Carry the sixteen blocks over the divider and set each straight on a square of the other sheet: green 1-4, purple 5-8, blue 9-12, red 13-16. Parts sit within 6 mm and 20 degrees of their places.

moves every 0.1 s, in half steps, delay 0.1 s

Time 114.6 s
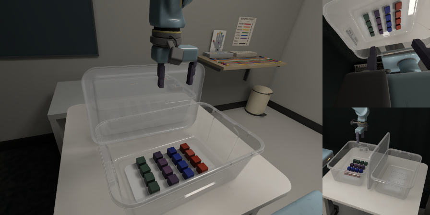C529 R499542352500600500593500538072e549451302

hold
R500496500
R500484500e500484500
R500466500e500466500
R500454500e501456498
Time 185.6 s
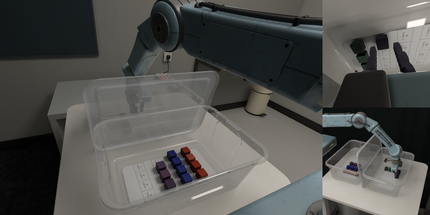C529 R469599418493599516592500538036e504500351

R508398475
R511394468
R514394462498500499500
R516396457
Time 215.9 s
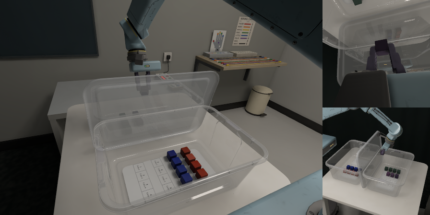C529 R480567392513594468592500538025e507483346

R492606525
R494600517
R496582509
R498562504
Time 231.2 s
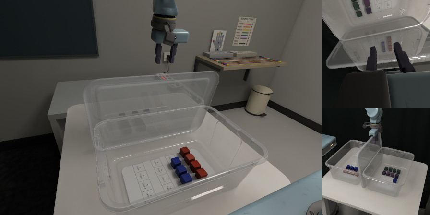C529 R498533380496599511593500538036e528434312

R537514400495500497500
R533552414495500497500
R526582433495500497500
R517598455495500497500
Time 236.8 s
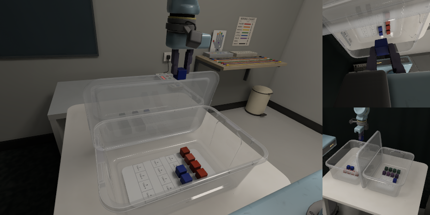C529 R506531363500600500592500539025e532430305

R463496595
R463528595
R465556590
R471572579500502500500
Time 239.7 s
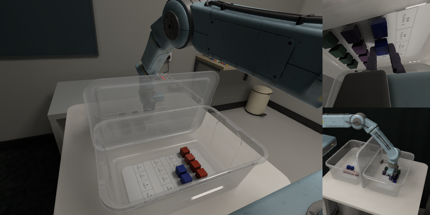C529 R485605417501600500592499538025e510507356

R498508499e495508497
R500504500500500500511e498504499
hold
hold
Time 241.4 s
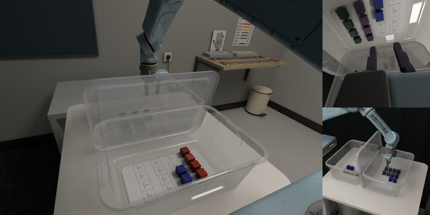C529 R488569408500600500593500538036e512473345

R519404451496498498500
R521404443
R524410436496500498500
R527416431496500498500e523422434
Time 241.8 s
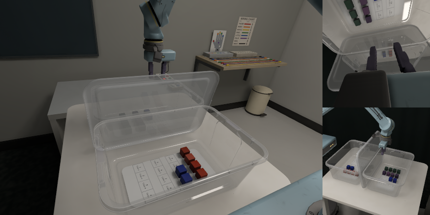C529 R493547394501600498592500538036e518454333

R529422425496500498500
R530430419496500498500
R533444414495500497500
R536464408
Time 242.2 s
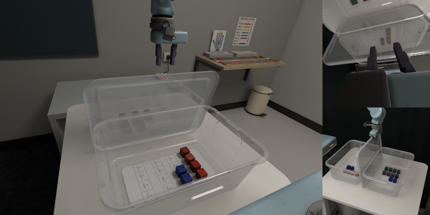C529 R499534379502600496592500538036e525439318

R537498405495498497500
R536532408
R529564423496500498500
R524584436496500498500
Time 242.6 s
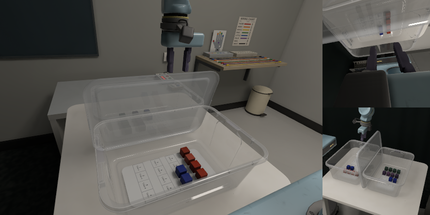C529 R506540359502600494592500539036e529432309

R519594451496500498500
R516600457496500498500
R515602460
R514602462
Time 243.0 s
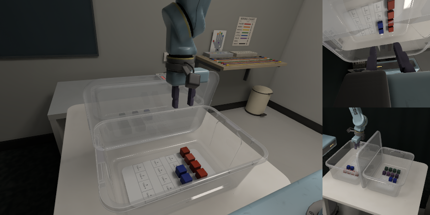C529 R510564348503600491592500539036e523439317

R513602464498500499500
R512602466
R510600474
R508594479
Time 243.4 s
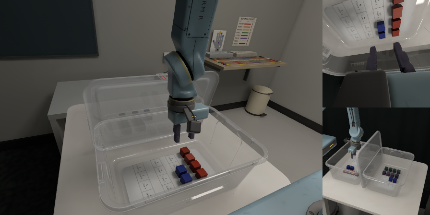C529 R512584342504599490592500539036e517453331

R504574487
R503558493
R501536498
R499520502
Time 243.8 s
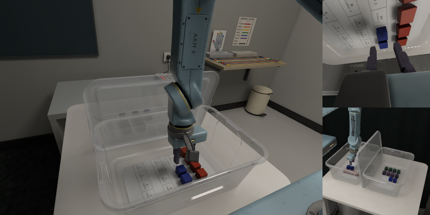C529 R513597340504599490592500539036e515465340

R499508502
hold
hold
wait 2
R500512500
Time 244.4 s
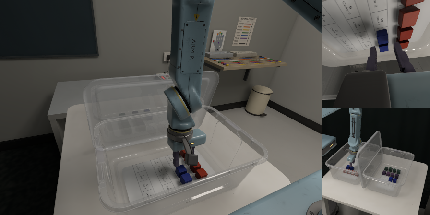C529 R513598341504599491592500539036e514466341

R500526500
R500534500
R500536500
R503528499
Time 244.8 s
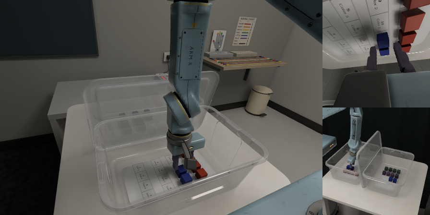C529 R513604341504599490592500539036e513472345

R505516503500498500500
R504506502
hold
hold
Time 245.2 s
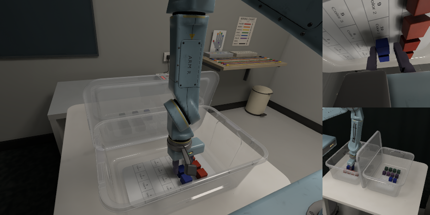C529 R513607341504599490592500540036e514475347

R500500500500500500464
hold
hold
hold
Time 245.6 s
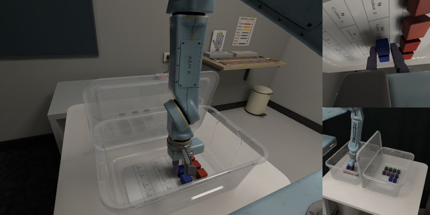C529 R513607341504599490592500540026e514475347

hold
hold
hold
hold
R500490500
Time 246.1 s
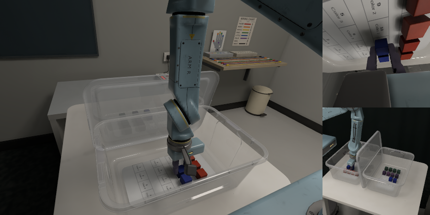C529 R513607341504599490592500540025e514475347

R500478500
R500464500
R500452500
R498432504
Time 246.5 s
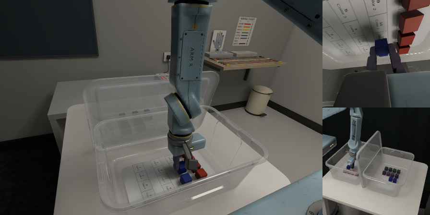C529 R514599341504599491592500540025e515467342

R498412508
R495402515
R492398521e513422422
R490398524
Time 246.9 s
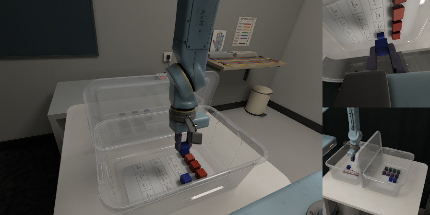C529 R512576344504599491592500539025e518450328

R490394526
R490396531
R489398532
R488402534
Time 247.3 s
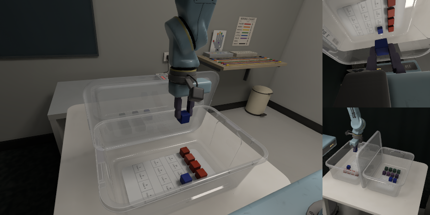C529 R510554351504599491592500540025e524437314

R486400538
R484400543498502499500
R479408552
R474424567
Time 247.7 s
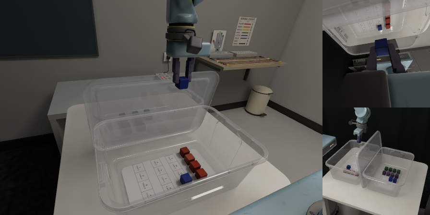C529 R507535359504599490592500539025e531431308

R470444581
R465478590
R463512595
R464546587
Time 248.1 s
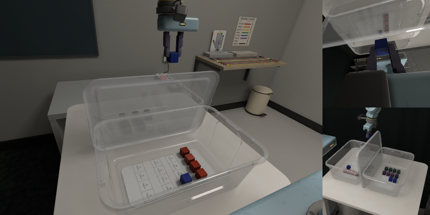C529 R500529377504599490592500539025e526438317

R468568580502502501500
R474582572e457574566
R476590564
R480594555
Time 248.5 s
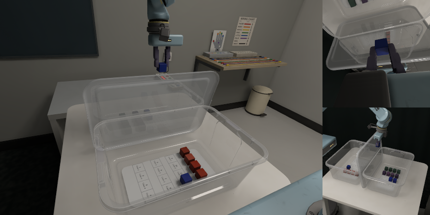C529 R494544392504599490593500538025e517453332

R482600551
R483602545
R484602541
R486604538
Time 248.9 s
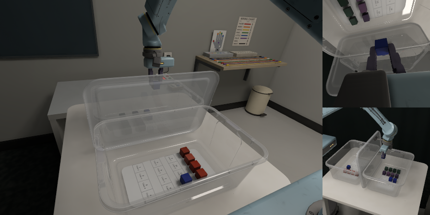C529 R490565402504599490592500538025e512471343

R488606534
R491604527
R493600519
R497582512
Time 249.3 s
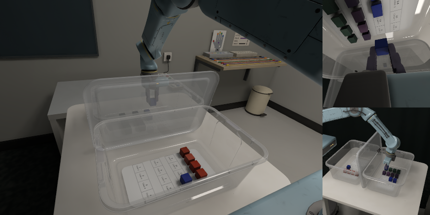C529 R488587409504599490592500538025e510489351

R500562504
R499538502
R500520500
R500510500
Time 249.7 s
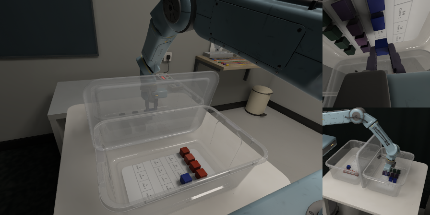C529 R488596409504599490593500538025e510497354

hold
hold
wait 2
R500514500
R500528500
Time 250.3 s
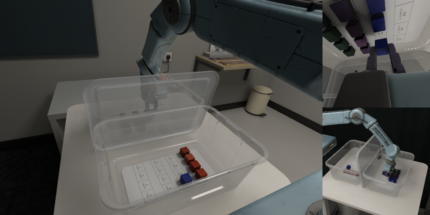C529 R488597409504599490593500538025e510498354

R500536500
R500538500
R500528500
R500516500
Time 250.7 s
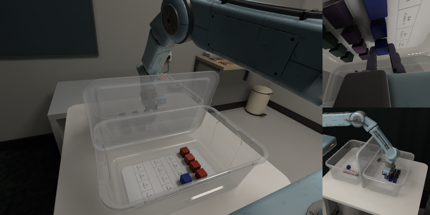C529 R488605409504599490592500538025e509504355

R500508500
R500504500500500500511
R500502500
hold
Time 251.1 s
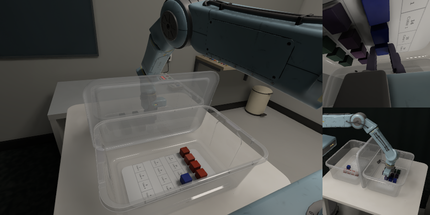C529 R488606409504599490592500538029e509505355

hold
hold
hold
R500488500
R498474499
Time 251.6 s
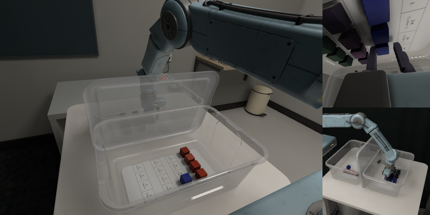C529 R488605409504599490593500538036e509504355

R497452496
R498432495
R501408489
R503398484498500499500e501418471
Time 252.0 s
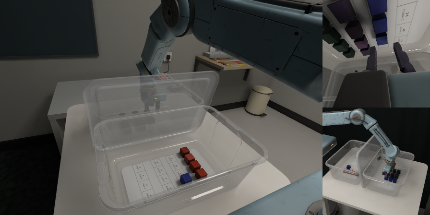C529 R488594408504599491593500538036e510492352

R506392478e503414466
R510392474496500498500e511414463
R514394467e514416462
R514394462495498497500e516416457
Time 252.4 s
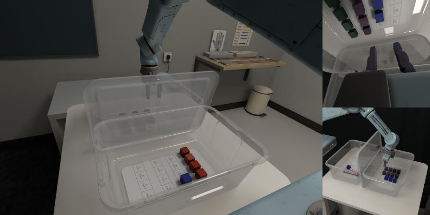C529 R490568402504599489593500538036e512473344

R516398454495498497500e517420455
R518402449495500497500e522420451
R523408440495500497500e524424445
R525412434493498497500e528426442
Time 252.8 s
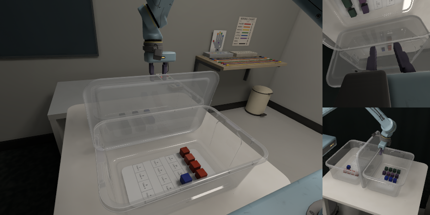C529 R493549393506599486592500538036e516455333

R529422427493498497500e529430441
R532432420493500497500
R536456407490500497500
R538486403490498497500
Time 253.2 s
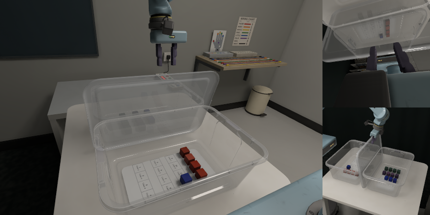C529 R500533376508598482592500538036e524440319

R536524407491498496500
R533554414492498494500
R529574421491498496500
R526582433493500497500
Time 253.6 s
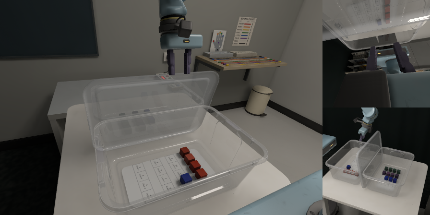C529 R507540357511596476592500540036e525437314

R524588436495500497500
R523590438495498497500
R524592441
R523592444496500498500e463542531
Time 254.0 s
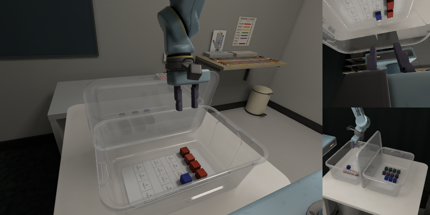C529 R513560343512595471591500541036e520442319

R520594450496500498500
R516600457496500498500
R510600476
R501592494498500499500
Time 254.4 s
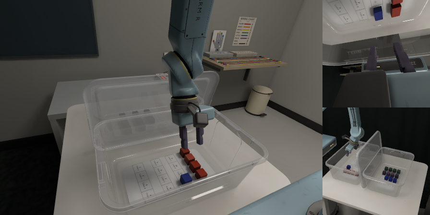C529 R516581333514594469591500540036e512456330

R496576503
R497558505
R498534504
R499520502
